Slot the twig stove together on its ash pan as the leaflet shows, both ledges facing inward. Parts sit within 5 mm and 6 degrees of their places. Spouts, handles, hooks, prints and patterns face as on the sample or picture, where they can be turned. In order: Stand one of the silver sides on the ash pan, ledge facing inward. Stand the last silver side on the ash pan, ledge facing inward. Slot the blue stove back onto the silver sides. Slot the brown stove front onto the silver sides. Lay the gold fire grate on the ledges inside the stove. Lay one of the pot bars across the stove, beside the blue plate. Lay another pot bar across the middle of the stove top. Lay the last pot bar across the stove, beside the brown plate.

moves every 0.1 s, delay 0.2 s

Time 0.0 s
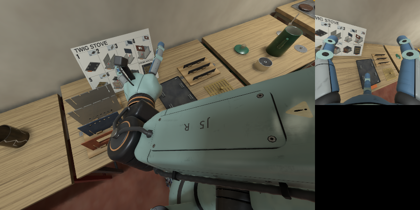C562 R495579325498529596600509500142t500418647i571541647m429541647e564507254

hold
R500503500
R500511499e500510500
R500519499e502520501
R500523498500500500500e502525501
R500523499e500523501
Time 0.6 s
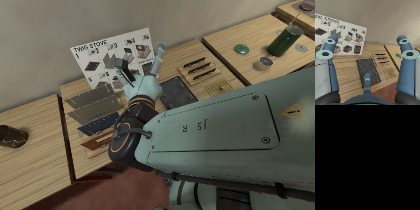C562 R495580324498530595600508500142t500418647i571541647m429541647e564505254

R500522502e499521501
R500519502e501520501
R500518500e501520501
R500516500e503520500
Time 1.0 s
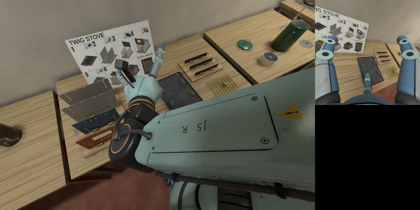C562 R495580324498529596600509500142t500418647i571541647m429541647e564506254

R500509500e505516500
hold
hold
hold
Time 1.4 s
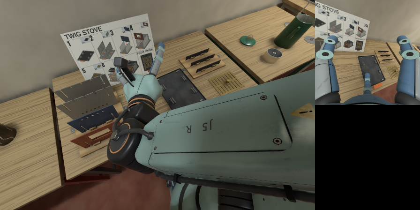C562 R495578324498529596600509500142t500418647i571541647m429541647e565507254

hold
hold
B504499500
B514495500
B522493500
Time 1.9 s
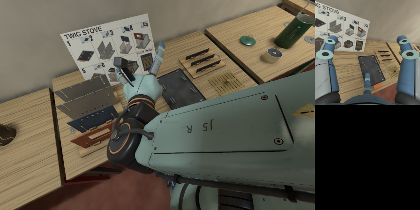C562 R495578324498529596600509500142t500418647i571541647m429541647e565507254

B520493500
hold
hold
hold
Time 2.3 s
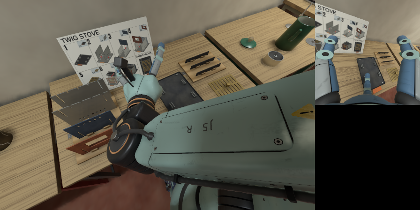C562 R495579323498530595600509500142t500418647i571541647m429541647e565507253

hold
hold
R500500501
hold
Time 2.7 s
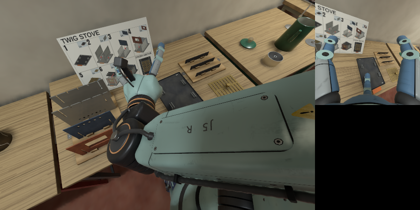C562 R495578324498529596600509500142t500418647i571541647m429541647e565507254

hold
hold
R500498500t500508500i493496500m507496500
R501495500499501501500t500512500i490494500m510494500
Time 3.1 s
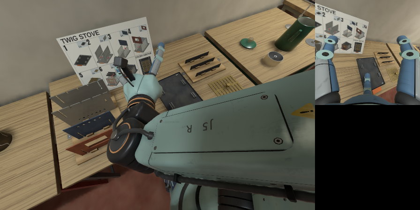C562 R495578324498529596600509500142t500418647i571541647m429541647e565507254

R502495502499503503500t500511500i490495500m510495500
R502495503498504504500t500508499i491495499m509495499
R503496504497506506500t500506500i491495500m509495500
R504497504496508508500t500505500i491494500m509494500
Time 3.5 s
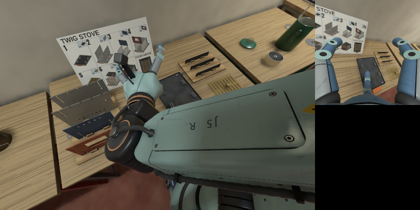C562 R495577324499530595599511497125t500429647i561535647m439535647e566507254

R506499505494512511500t500506500i490494500m510494500
R507501506493516515500t500507500i490494500m510494500
R507504507493520518500t500508500i490494500m510494500
R507506507492523521500t500508500i490494500m510494500
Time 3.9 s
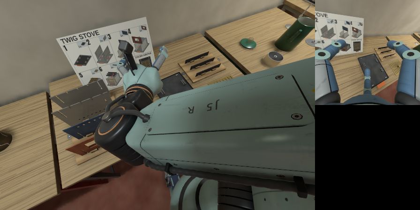C562 R497576326505535593597520487106t500436647i552530647m448530647e566507254

R506507505492525522500t500508500i490494500m510494500
R504508503493526522500t500508500i489494500m511494500
R501509501494526521500t500508500i489494500m511494500
R499510500495527521500t500511500i489494500m511494500
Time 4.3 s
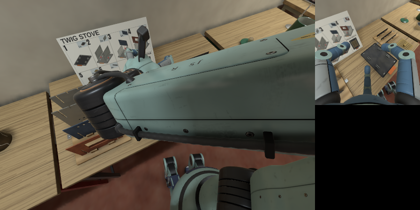C562 R501578328523552582574545450078t500447647i538522647m462522647e561507255

R497510499496528521500t500512500i489494500m511494500
R495510498496528521500t500512500i490494500m510494500
R492511498496528520500t500512500i495497500m505497500
R490511497496528519500t500513500i496498500m504498500
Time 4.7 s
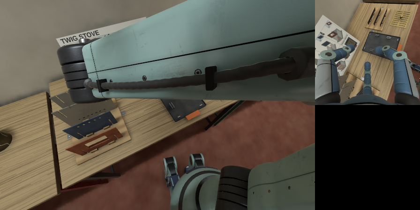C562 R501583328533566567537557426054t500457647i527515647m473515647e555507257

R487510497497529518500
R485510496497529518500t500507497i488493495m512493495
R482510496497530518500t500504500i499499500m501499500
R481509496497530517500t500509497i491494495m509494495
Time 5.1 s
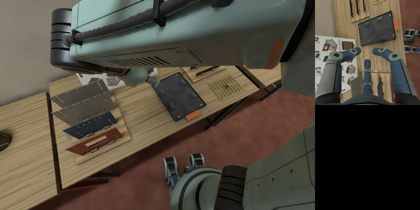C562 R498588326536580548484556418032t500473647i519511647m481511647e548509261

R478509496496530516500t500501501i505503502m495503502
R476508497496530515500
R473507498496531515500
R471507497495531515500
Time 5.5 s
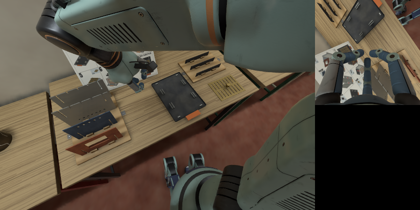C562 R489592324531591528436542435015t500482645i512507644m488507644e541511265

R470507497495531514500
R468506498494531513500
R465505499493532513500
R463505500492532512500
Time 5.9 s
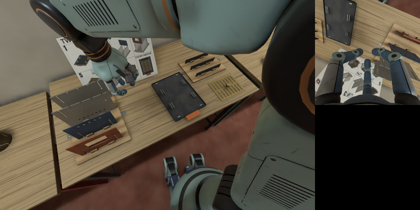C562 R475596322517598507404518478026t500479646i518510647m482510647e535514270

R462505500491531512500
R462504500491531512500
R461504501490531511500
R459504501488531510500
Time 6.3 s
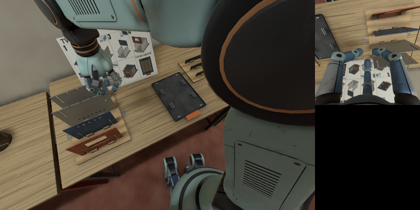C562 R458599321499600491403501525026t500479646i518511647m482510647e528518276

R458506502487530510500
R459507502487529510500
R465510502487525508500
R471513501489520507500
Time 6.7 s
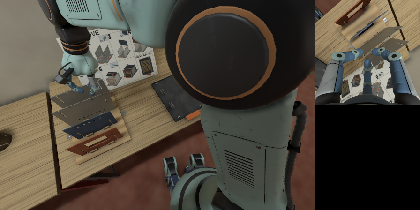C562 R442600321480596481422496562026t500479646i518511647m482510647e522523281

R478517501492515505500
R485520501494510504500
R491519501496505503500
R496514500
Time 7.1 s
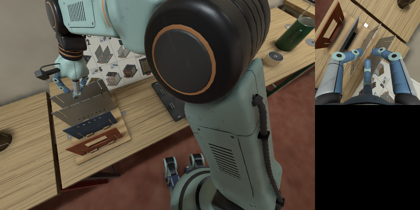C562 R427605321462589475449503586026t500479646i518511647m482511647e517528286

R499508499500501500500
hold
hold
hold
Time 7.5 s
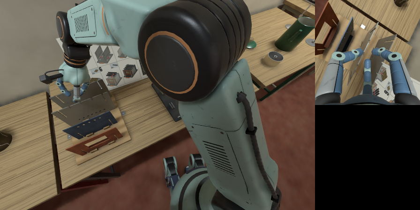C562 R423612321458587473455506589026t500479646i518511647m482511647e515530287

R501504500t500504500i496498500m504498500
R501509500t500507497i490494495m510494495
R501516500499500501500t500504501i497498500m503498500
R502520500t500509496i488493493m512493493
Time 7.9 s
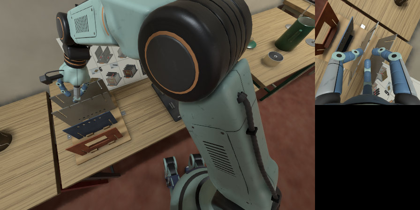C562 R423613321458587473455506589025t500480646i518510647m483510647e515530287

R502521500t500499501i502501502m497501502
R501520500t500498501
R501521499
R500520499
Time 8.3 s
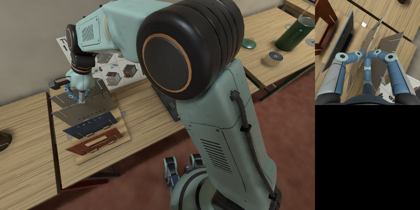C562 R424620321457586473455506589005t500488644i508505643m492505643e514532289

R500516499
R501511500
R501505500
R500501500
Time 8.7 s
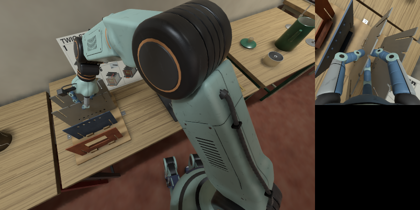C562 R424629321457586472455506589016t500484646i513508646m486508646e512535291

hold
Rt500505500i496498500m504498500
hold
R500500500t500505500i496497500m504498500
Rt500505500i496497500m505498500
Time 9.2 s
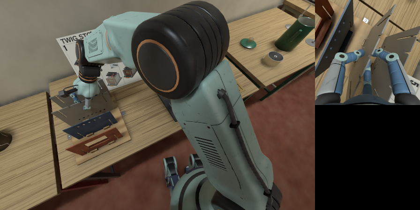C562 R424630321457586473455506589015t500485646i513508647m486508647e512535291

Rt500499500i496497500m504498500
Rt500499500i495497500m505497500
Rt500502499i498498499m501499499
Rt500515493i485491489m514491490
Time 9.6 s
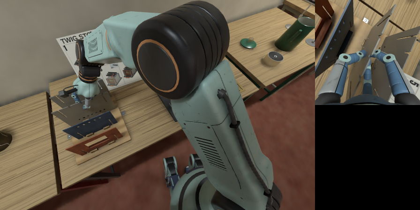C562 R424630321457586473455506589006t500489647i509505647m491506647e512535291

Rt500526484i473484476m527484476
Rt500532477i466479464m534480465
Ri469480467m531480467
R500496501t500530478
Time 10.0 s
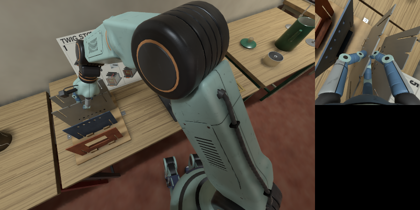C562 R424630321457586473455506589000t500491646i504504645m495504645e512535291

R500493501i469480467
R500487501
R500481501
R501484501m531481469
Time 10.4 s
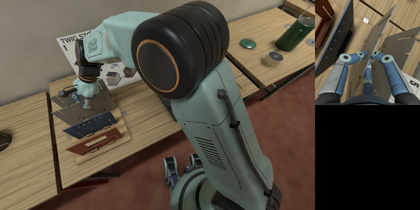C562 R425630320458586472455506589000t500491646i504504645m496504644e512535291

R501488501
hold
hold
Rm531480468
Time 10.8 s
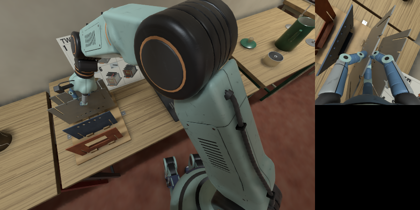C562 R424624321457586473455506589000t500491646i504504645m496504644e514533290

hold
R501497500
R504495501500501500500
R509494503500503500500
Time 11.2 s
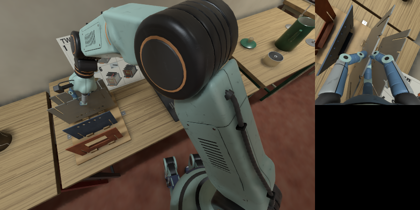C562 R424624321457586473455506589000t500491646i504504645m496504644e514533290

R518493505500506500500
R526493507499509500500
R536492510499512500500
R543492513500516500500
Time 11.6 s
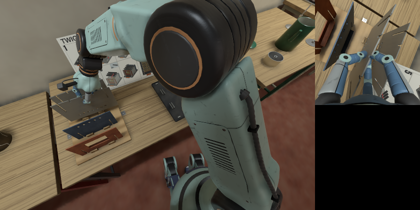C562 R430622323456586476461506592000t500491646i504504645m496504644e517530288

R551491515500519500500
R556491516500521500500
R559492517499521500500
R559493517499519500500
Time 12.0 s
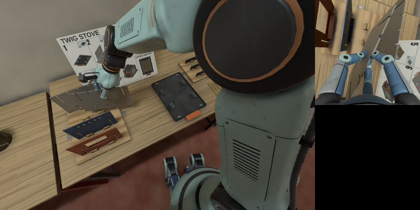C562 R449619329450586487486506599000t500491646i504504645m496504644e530521284

R559494518500519500500
R558495518500518500500
R559495518500518499500
R558495518500518499500
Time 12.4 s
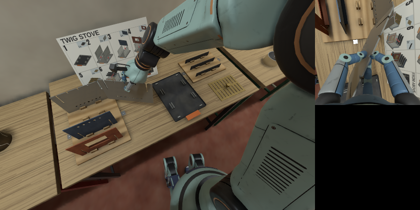C562 R475617338448585503516507598000t500491646i504504645m496504644e544514276

R558495518500518500500
R559496518499518500500
R558498518499519500500
R558499518500519500500
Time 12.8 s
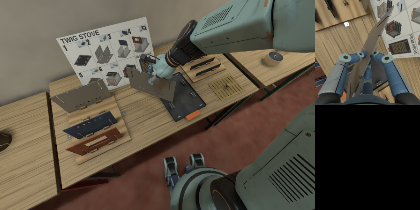C562 R498616345450585515539507592000t500491646i504504645m496504644e552511269

R558500518500520499500
R556500518500521499500
R553502517500520500500
R549505515500519500500
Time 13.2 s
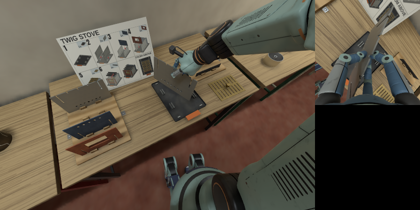C562 R523616353456585528564508576000t500491646i504504645m496504644e555510266

R541508513501515500500
R533510511501512500500
R521512507500508499500
R511513503
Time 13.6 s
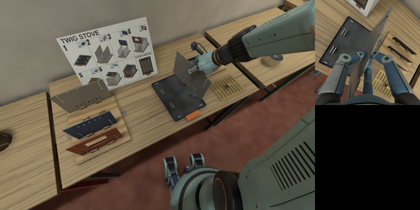C562 R545619360464585540583509556000t500491646i504504645m496504644e557510268

R504509501500501500500
R501504500
hold
hold
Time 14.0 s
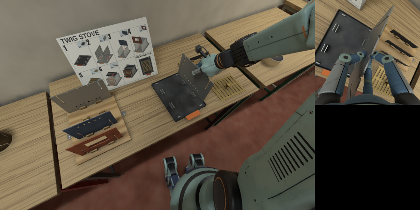C562 R551624363468585542587508549000t500491646i504504645m496504644e558512273

hold
R500500499500501500500
R499501499501502501500
R499502498
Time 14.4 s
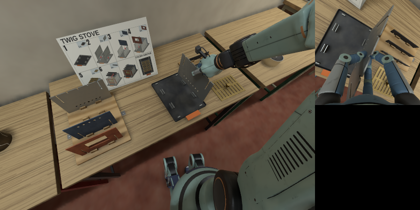C562 R551625363468585542587508549000t500491646i504504645m497504644e558512273

R500501498500501501500
R500502499
R500503499
R499504499
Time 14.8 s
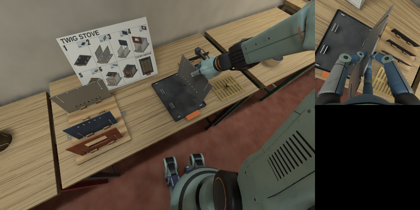C562 R551626362468584543588509547000t500491646i504504645m497504644e558512274

R500505499
R500506499
R500507499
R500506499
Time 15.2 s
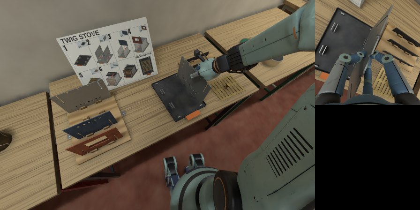C562 R550629362468584543588509547000t500491646i504504645m496504644e558513275

R500505499
R500502499
hold
hold
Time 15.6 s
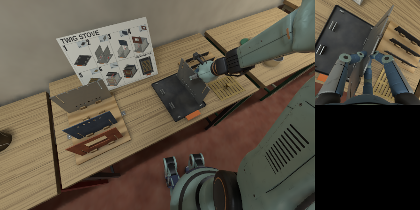C562 R550632362468584543588509547000t500491646i504504645m496504644e559514278

R500501500t500516491i482488486m517489487
Rt500499500i500499500m500499500
Rt500498500i502501500m498501500
Rt500496500i503502500m496502500
Rt500494500i507504500m493503501
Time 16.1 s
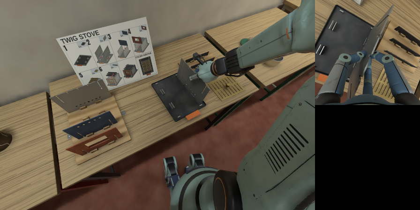C562 R550632362468584544588509547000t500490646i505504646m496504644e559514278

Rt500493499i507503500m492503501
Rt500496500m493502502
Rt500499500i504501501
hold
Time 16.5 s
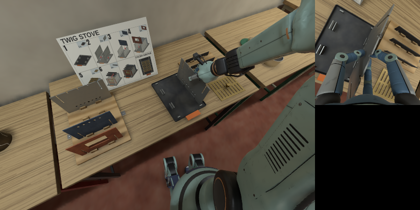C562 R550633362468584543588509547013t500483646i511507646m490507645e559514278

hold
R501494501t500497500i504502500m496502500
R502486501
R503477501
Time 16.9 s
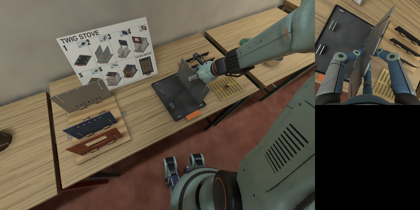C562 R550632362468584543588509547019t500482646i515508647m486509647e559514278

R503470502
R500472501
R494479499500498499500
R482483498500494499500
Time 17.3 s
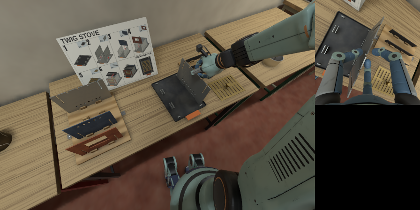C562 R551622363468584544588509547026t500479646i518510646m482510646e558512272

R471485496499489500500
R459487494499485500500
R451488493499482499500
R444488492499480499500
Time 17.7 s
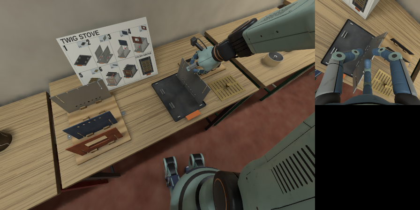C562 R544615362465585540583508555026t500479646i518510646m482510647e556510267

R440489491499478499500
R438491490499478499500
R437492490499479499500
R437494491499481499500
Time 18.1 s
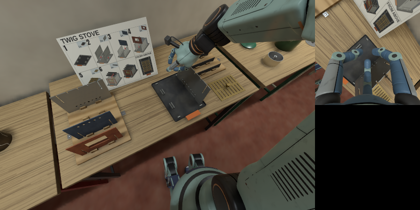C562 R520610358457586527564507577026t500479646i518510646m482510647e554510267

R437495491499481500500
R436496490499481500500
R437496491500481500500
R436497491500481499500
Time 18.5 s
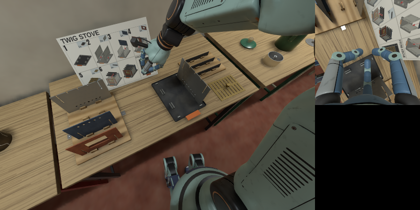C562 R489607352453588511535507593026t500479646i518510646m482510647e549512272

R436498490500481499500
R437500490500481500500
R436500490500480500500
R436502491500479499500
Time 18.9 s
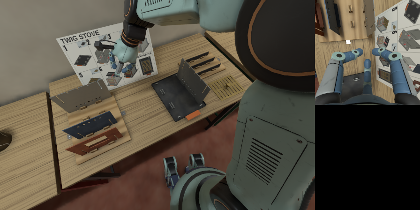C562 R464606348454589499511507599026t500479646i518510646m482510647e539518281

R438504491500479499500
R442506492501479499500
R448507493501481500500
R457509494501486501500
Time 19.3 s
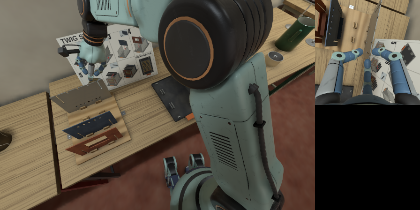C562 R437606343459590485479507598026t500479646i518510646m482510647e521530291

R467511495501490500500
R480511497500494500500
R489510499500497501500
R496506500
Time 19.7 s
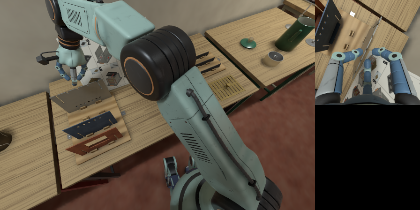C562 R417611340465591477457506590026t500479646i518510646m482510647e505546297

hold
hold
hold
R500506500t500502500i496498499m503498499
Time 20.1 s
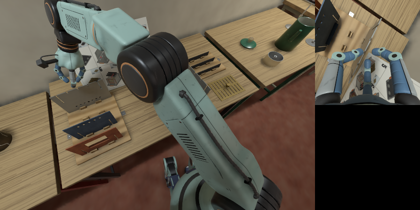C562 R415613339465590476455506589026t500479646i518510646m482510647e503549297

R500512499t500512495i484491492m516491492
R500519499t500503499i496498498m504497498
R500523499t500513494i485491491m515491491
R500525499t500497503i505503504m494503504
